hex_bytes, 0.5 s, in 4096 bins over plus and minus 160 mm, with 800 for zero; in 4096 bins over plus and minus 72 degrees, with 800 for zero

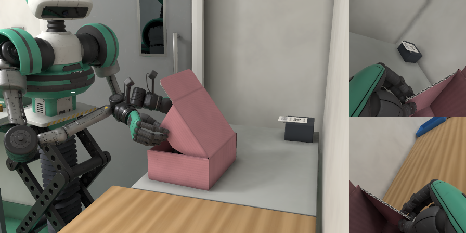R -36 366 1143, 94 28 -21, -23 7 -97, 2, tips 16 37 124, 22 54 126, 4 54 126, -12 46 120, -28 50 110. L 74 368 1370, 76 29 -58, -59 -7 -81, 0, tips 15 -39 124, 21 -53 125, 4 -53 125, -13 -48 122, -28 -50 109. Base. Camera 531, 0 27 96, 100 1 0

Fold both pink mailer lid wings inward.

800800800800800800C2C8007998037FE8BC7F77FF8A37FE7FA8E080E8008D87FF800800800800800800FFF800800800800800800800800800800800800800800800800800800
